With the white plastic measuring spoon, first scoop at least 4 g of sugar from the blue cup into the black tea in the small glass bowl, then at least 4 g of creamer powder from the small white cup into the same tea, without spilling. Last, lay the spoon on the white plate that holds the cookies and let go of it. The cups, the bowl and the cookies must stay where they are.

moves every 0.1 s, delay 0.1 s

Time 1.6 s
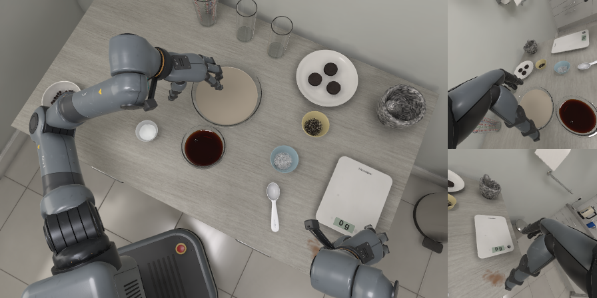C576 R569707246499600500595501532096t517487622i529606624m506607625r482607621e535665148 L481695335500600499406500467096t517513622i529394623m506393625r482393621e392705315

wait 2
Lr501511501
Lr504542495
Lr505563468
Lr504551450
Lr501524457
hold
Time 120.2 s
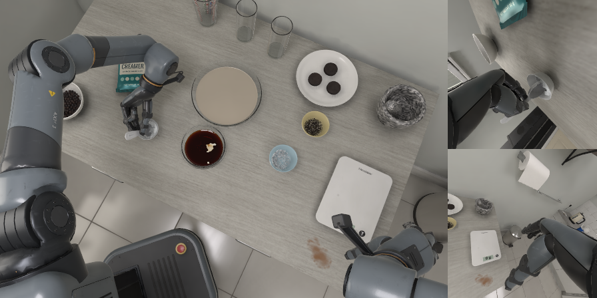C576 R569662246499600500595501532096t517487622i529606623m506607625r482607621e535620148 L435745324502540408590458484000t517460624i524445624m506447623r486457557e413647324

L498500500499500488500
L497500501499500487500
L497500500499500487500
L497500500499500488500
L497500500499500489500
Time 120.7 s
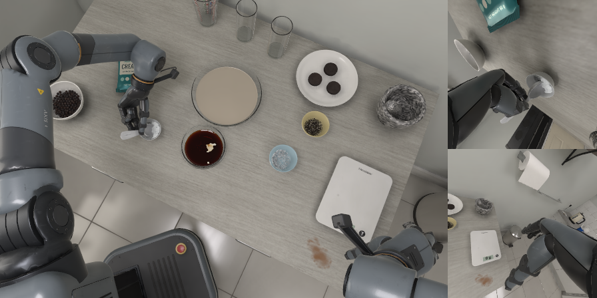C576 R569662246499600500595501532096t517487622i529606623m506607625r482607621e535620148 L435745324511536407577438485000t517460624i524444624m506447623r486457557e408643324

L497500501498500489500
L497500501498500489500
L496500500499499489500
L496500500499499490500i500506498m500507496
L496500500499500490500
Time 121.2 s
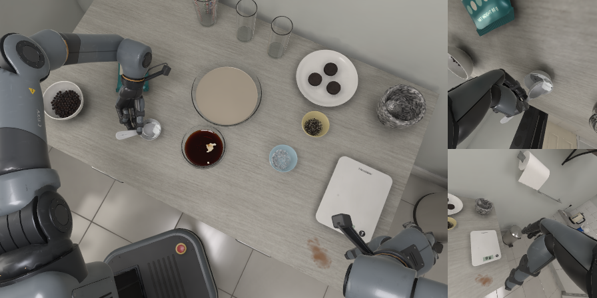C576 R569662246499600500595501532096t517487622i529606623m506607625r482607621e535620148 L433745325518531407563423487000t517460624i524444624m506447623r486457557e404640323

L495500500499500490500
L493499501499500489500
L491499502499500488500
L489499501499500487500
L489498501498500486500e496495499
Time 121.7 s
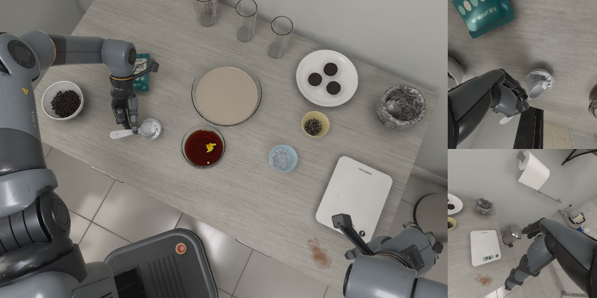C576 R570662246499600500595501532096t517487622i529606623m506607625r482607621e535620148 L430745325524524406545411489000t517460624i524444624m506447623r486457557e400638322

L490497501498500485500
L492497501498500485500
L492497500498500487500
L495498500499499492500
hold
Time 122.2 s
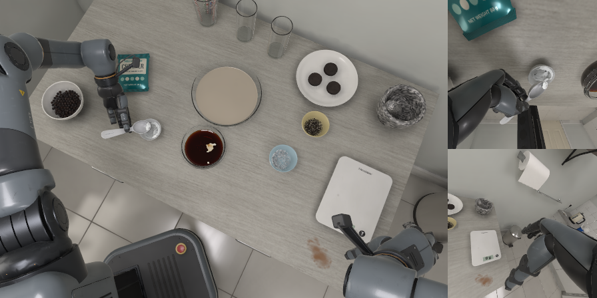C576 R569662246499600500595501532096t517487622i529606623m506607625r482607621e535620148 L425743326529514405520402491000t517460624i524444624m506447623r486457557e398638321

L501500500500500500500
hold
hold
hold
hold
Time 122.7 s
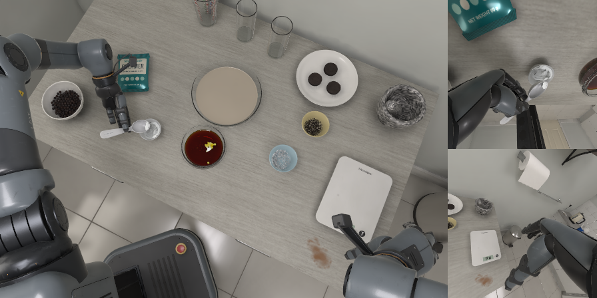C576 R570662246499600500595501532096t517487622i529606623m506607625r482607621e535620148 L425743326529514405520402492000t517460624i524444624m506447623r486457557e398638321

hold
hold
hold
L510487490500492500500
L521476481500484501500
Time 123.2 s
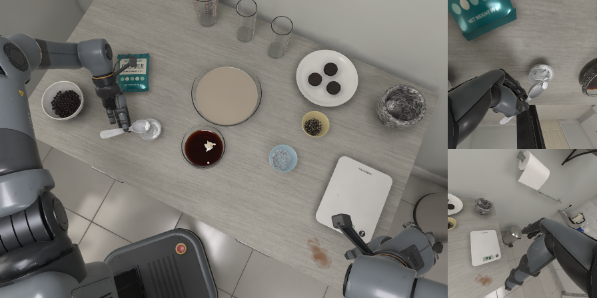C576 R570662246499600500595501532096t517487622i529606623m506607625r482607621e535620148 L426742325531514406520402492000t517460624i524444624m506447623r486457557e398635321

L528478476500482502500
L534485474499482503500
L537490475499482505500
L538492476498483506500
L538494477497483508500
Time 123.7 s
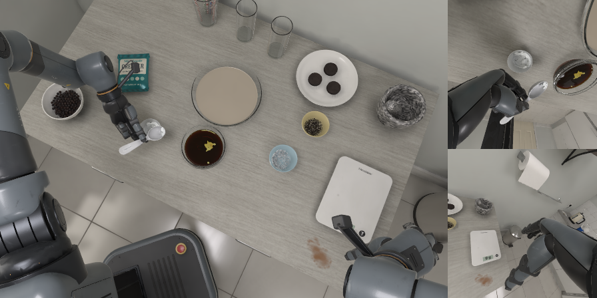C576 R570662246499600500595501532096t517487622i529606623m506607625r482607621e535620148 L445733313559516421527404500000t517460624i524444624m506447623r486457557e401618319

L537494479497484509500
L535494482496486510500
L532495485494487512500
L528495489493488513500
L524495492492490513500
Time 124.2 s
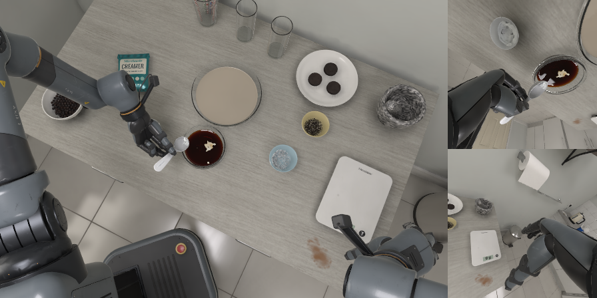C576 R569662246499600500595501532096t517487622i529606623m506607625r482607621e535620148 L464730303575524438543412518000t517460624i524444624m506447623r486457557e403616319

L520495496491492514500
L516495499491493515500
L514496501492495516500
L513497503494497516500
L513499504496498517500
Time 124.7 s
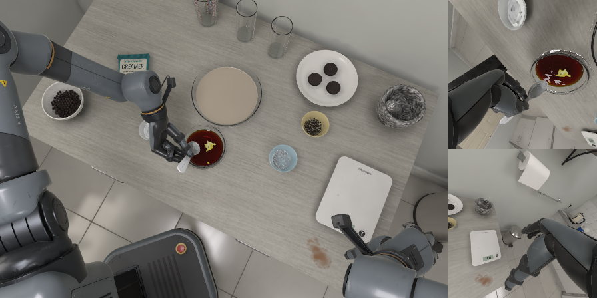C576 R569662246499600500595500532096t517487622i529606623m506607625r482607621e535620148 L474728302574536443562431537000t517460624i524444624m506447623r486457557e403623321

L514500504497498519500
L514500503497498519500
L514500503498498519500
L514501502498497519500
L513503502498496518500
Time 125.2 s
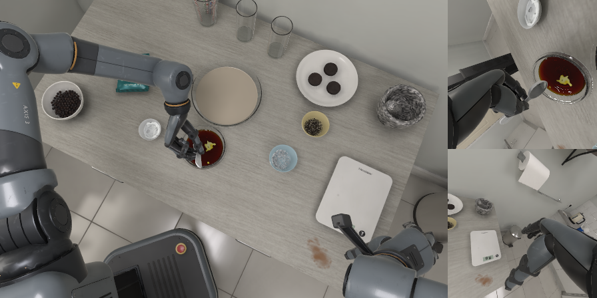C576 R569662246499600500595500532096t517487622i529606623m506607625r482607621e535620148 L481729305560557444580458543000t517460624i524444624m506447623r486457557e408636324

L513504502497495518500
L513503502497495518500
L512504502498495518500
L512504502498494518500
L511504502497494517500
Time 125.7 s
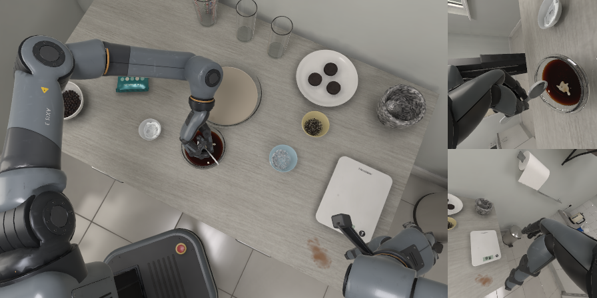C576 R569662246499600500595500532096t517487622i529606623m506607625r482607621e535620148 L487732306543572445585490552000t517460624i524444624m506447623r486457557e420649325

L510505503496493516500
L510506503496492516500
L510505504496492517500
L510505505497492516500
L508506504497492515500
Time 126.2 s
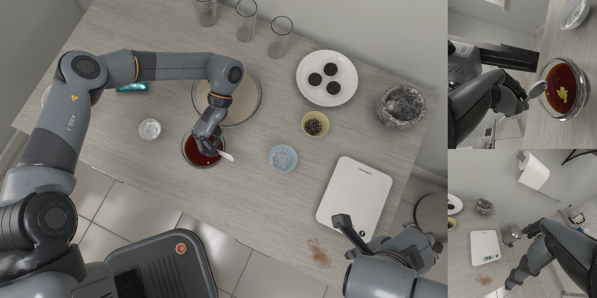C576 R569662246499600500595500532096t517487622i529606623m506607625r482607621e535620148 L492735308526578444575521563000t517460624i524444624m506447623r486457557e432659322

L505504502498495509500
hold
L500499500
hold
Lt500488495m500506497
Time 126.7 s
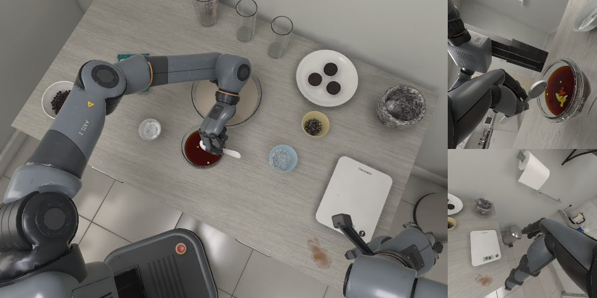C576 R569662246499600500595501532096t517487622i529606623m506607625r482607621e535620148 L494736309520580443568530567000t517460624i524444624m506447623r486457557e436662321

hold
hold
hold
hold
hold
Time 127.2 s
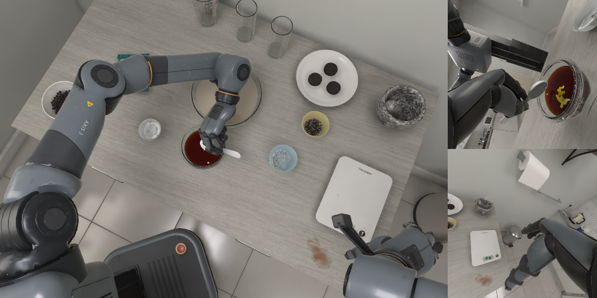C576 R569662246499600500595501532096t517487622i529606623m506607625r482607621e535620148 L494736309521580443568530567000t517460623i524444624m506447623r486457557e436662321

hold
hold
hold
hold
hold
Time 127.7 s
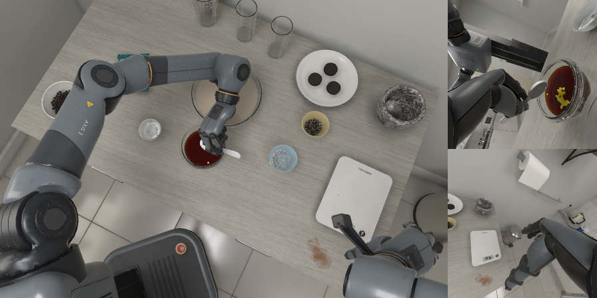C576 R569662246499600500595501532096t517487622i529606623m506607625r482607621e535620148 L494736309521580443568530567000t517460623i524444624m506447623r486457557e436662321

hold
L489489503497500494500
L478480507493500487500
L467480510493500485500
R498499500 L459485511494500484500
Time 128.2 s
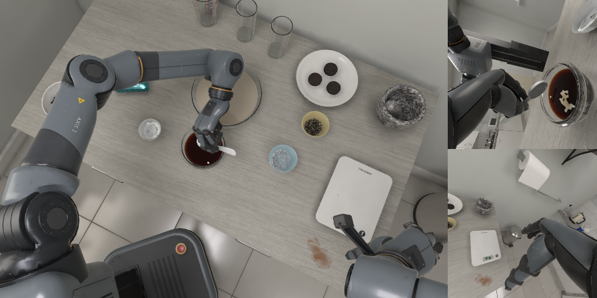C576 R570662246499600500595501532096t517487622i529606623m506607625r482607621e535620148 L488730311530573439572525565000t517460623i524444624m506447623r486457557e424656324

L455491512494500484500
L453495512495500484500
L452498512496499484500
L451501511497498485500
L451504511499497486500
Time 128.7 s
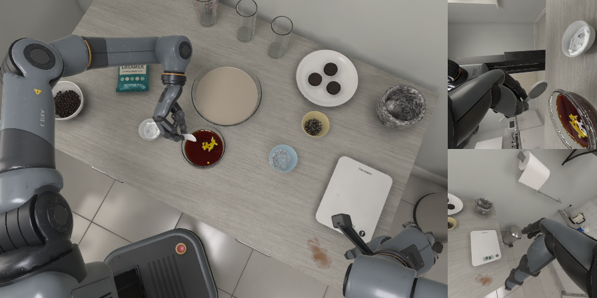C576 R570662246499600500595501532096t517487622i529606623m506607625r482607621e535620148 L463726317551555434575508565000t517460623i524444624m506447623r486457557e405642323

Re500501500 L451508510500497486500e485481496
L454516509502497486500
L461520506503496488500
L477514503502497493500
L492505501
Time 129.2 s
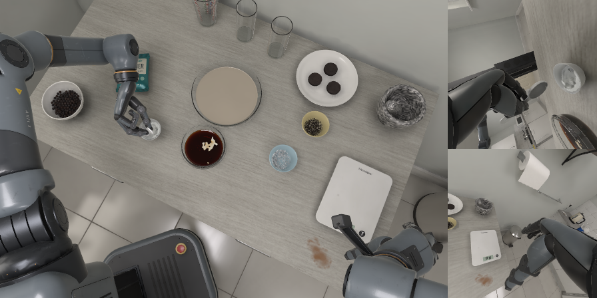C576 R569662246499600500595501532096t517487622i529606623m506607625r482607621e535621148 L440733321567542439570488570000t517460623i524444624m506447623r486457557e399638321

hold
hold
Lt502488496i500507498
hold
hold
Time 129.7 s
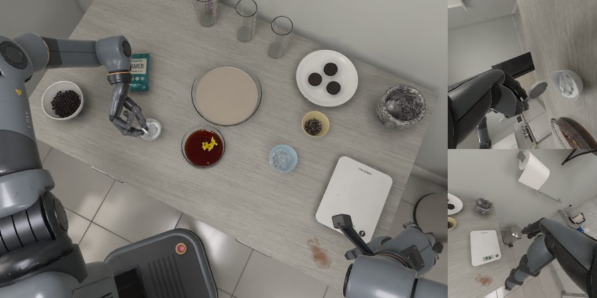C576 R570662246499600500595501532096t517487622i529606623m506607625r482607621e535621148 L440733322568542440570488570000t517460623i524445624m506447623r486457557e399638321

hold
hold
hold
hold
L501514501499501501500
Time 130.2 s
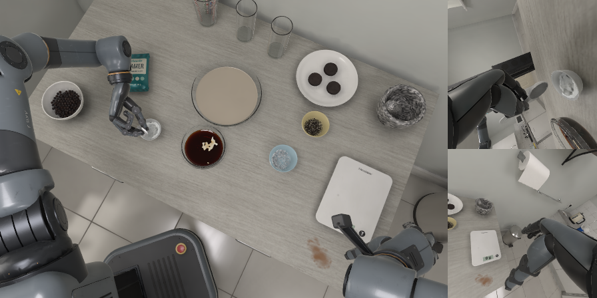C576 R569662246499600500595501532096t517487622i529606623m506607625r482607621e535621148 L440733322568542440570488570000t517461623i524445624m506447623r486457557e399638321

L502526503498501502500
L503524503
L502516502
L497508497
L493502491
